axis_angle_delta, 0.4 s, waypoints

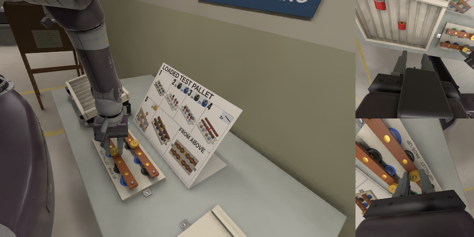R 305 135 65, -1 -1 -100, -92 40 0, 29. L 320 442 265, 1 0 -100, 0 -100 0, 40. Base. Camera 183 -302 514, 54 62 -57, 80 -59 11

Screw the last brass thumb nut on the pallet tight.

right position: 0.2 0.1 0.0; rotation: 0.00 -0.02 -1.00 40.7; gripper: 0.0
left position: 0.0 0.0 0.0
base: 0.0 0.0 0.0
